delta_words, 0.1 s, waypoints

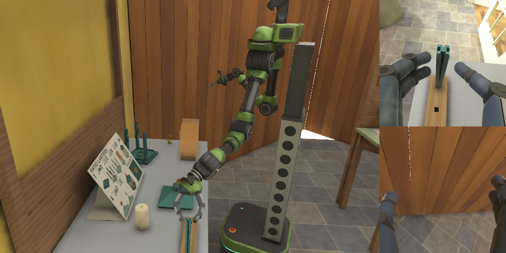R 221 477 2145, -37 37 85, 80 -33 50, 126, tips 0 -75 146, 12 74 147, -12 74 147. L 10 666 777, -5 54 -84, -100 0 6, 32, tips 0 25 145, 12 -24 147, -12 -24 147. Base. Camera 875, 1 37 93, 100 -2 0

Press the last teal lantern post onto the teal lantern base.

R right 0 ccw 1 tipright 1i500500500m500500500 L down 20 near 20 cw 1 close 12t500494500i500506500m500507500 B500500500
